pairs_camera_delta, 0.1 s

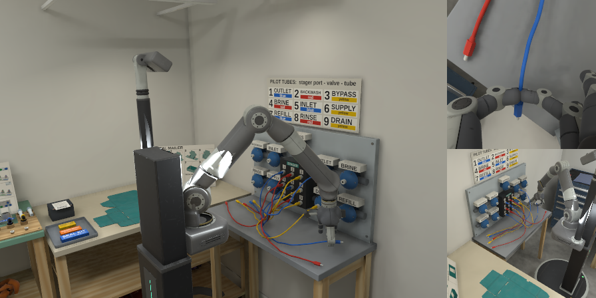R 453 398 1514, 11 95 28, 17 -30 94, 0, tips 0 -12 157, 30 102 173, 0 6 159, -30 100 174. Base. Camera 810, -4 -97 -23

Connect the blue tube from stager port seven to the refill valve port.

position x=-2 y=-30 z=-4 rotation rx=+0.9 ry=-7.6 rz=-2.9 thumb thumb_x=+0 thumb_y=+12 thumb_z=-6 index index_x=+0 index_y=-4 index_z=+2 middle middle_x=+0 middle_y=-18 middle_z=-13 ring ring_x=+0 ring_y=+0 ring_z=+0 | base forward=+0 left=+0 turn_left=+0.0
